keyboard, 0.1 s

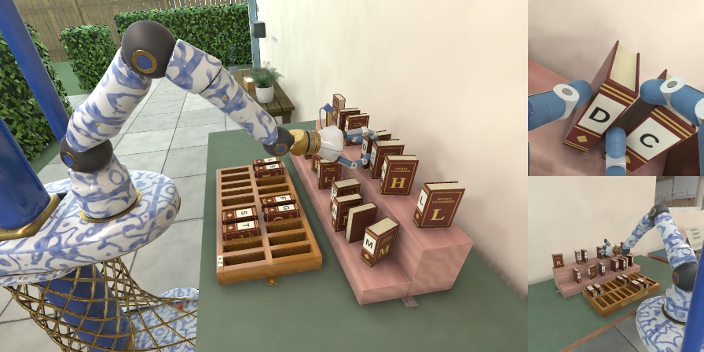R 252 351 665, 95 21 23, 23 0 -97, 44, tips 0 -30 147, 26 15 147, -26 15 147. Base. Camera 1430, -4 55 84, 100 7 0

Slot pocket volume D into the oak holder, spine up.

> d2 f1
